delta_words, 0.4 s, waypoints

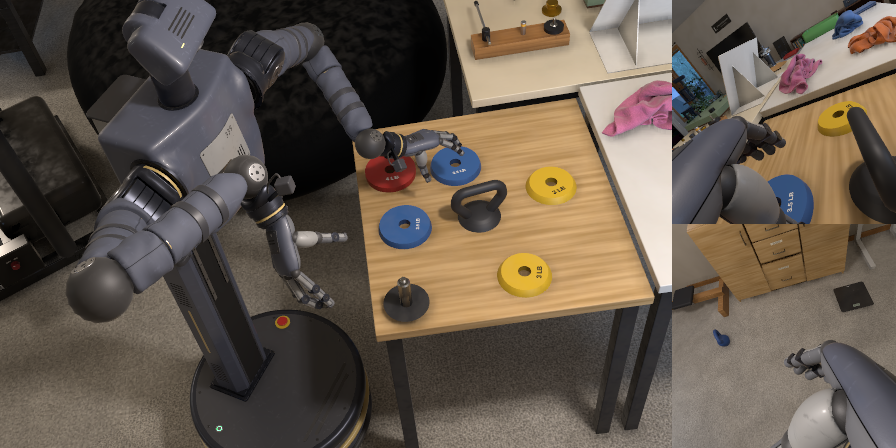R -168 1121 853, 73 67 8, -28 41 -87, 96, tips 15 -12 123, 21 106 124, 4 106 125, -13 107 122, -28 104 102. L 54 1514 1454, 42 91 3, -81 39 -43, 90, tips 15 6 125, 21 -99 126, 4 -99 125, -13 -100 122, -28 -99 105. Base. Camera 1640, -11 76 64, 99 14 0

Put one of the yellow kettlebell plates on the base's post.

R right 0 L right 59 down 34 away 109 tipaway 11 cw 4 tipright 2 close 1t500500500i500500500m500500500r500500500l500500500 B500500500
